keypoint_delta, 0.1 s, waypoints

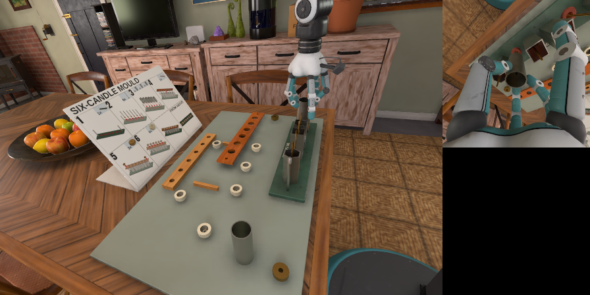R 225 296 643, 0 100 -1, -92 0 40, 35, tips 0 -25 146, 89 -29 145, 15 20 146, -15 21 146, -89 -29 145. Base. Camera 455, -7 56 83, 99 12 0

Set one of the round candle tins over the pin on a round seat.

R500530499487500508513500496t500507497i500499499m495493496r504495498l500500500 B501500500
